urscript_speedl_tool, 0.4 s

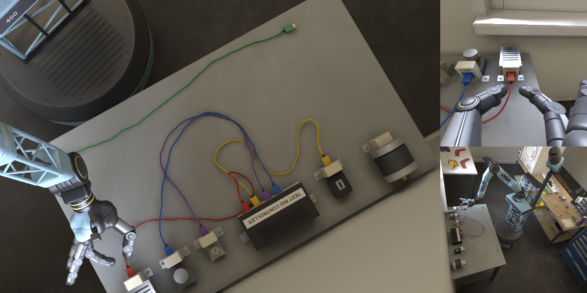R -263 1414 -163, 34 57 -75, -91 0 -41, 22, tips 0 -24 176, 30 125 157, 0 21 178, -30 125 157. Base. Camera 1486, 0 100 8, 100 0 0

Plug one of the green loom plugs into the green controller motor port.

speedl(in_tool([-0.061, 0.009, -0.112, -0.42, -0.30, 0.31]), a=5)
rq_move(219)
set_thumb([0.000, 0.000, 0.000])
set_index([0.000, 0.000, 0.000])
set_middle([0.000, 0.000, 0.000])
set_ring([0.000, 0.000, 0.000])
set_base([0.000, 0.000, 0.000])
